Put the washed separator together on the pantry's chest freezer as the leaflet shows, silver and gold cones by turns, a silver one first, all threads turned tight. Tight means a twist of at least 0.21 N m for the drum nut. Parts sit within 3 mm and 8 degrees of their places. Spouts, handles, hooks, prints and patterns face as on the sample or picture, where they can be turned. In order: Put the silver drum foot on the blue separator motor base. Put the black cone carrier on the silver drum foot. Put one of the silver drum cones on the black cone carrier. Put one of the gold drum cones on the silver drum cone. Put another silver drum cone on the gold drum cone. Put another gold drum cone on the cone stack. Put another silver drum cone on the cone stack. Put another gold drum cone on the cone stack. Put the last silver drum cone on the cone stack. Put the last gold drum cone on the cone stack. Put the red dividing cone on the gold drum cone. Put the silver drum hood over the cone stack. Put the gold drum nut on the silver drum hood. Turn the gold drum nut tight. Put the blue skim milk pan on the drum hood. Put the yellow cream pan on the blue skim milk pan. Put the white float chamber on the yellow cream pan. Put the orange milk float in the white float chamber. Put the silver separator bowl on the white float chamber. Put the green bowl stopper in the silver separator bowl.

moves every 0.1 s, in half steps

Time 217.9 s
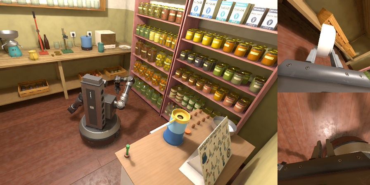C534 R449830719500600500573500431016e499742684 L305877783482507598576437518040e295873655

L618462523518528422500
L615464517512528421500
L613464511509530421500
L612464507504532421500
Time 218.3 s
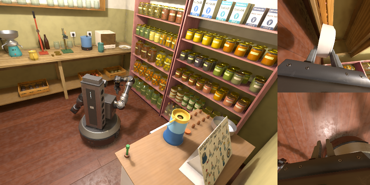C534 R449830719500600500573500432016e499742684 L329870787505501600531405499040e303877659

L609464501500532422500
L606466495495532423500
L603468488491534425500
L600470482485534427500e531510510
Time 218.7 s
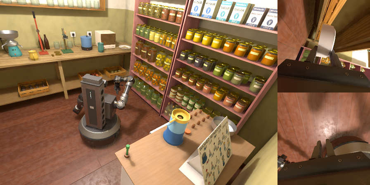C534 R449830719500600500573500431016e499742684 L351863786526495596476403501040e310880662

L596470481481536428500e531510510
L592472476477536429500e526508511
L588474472472536431500e521506511
L584478467469536433500e518504511
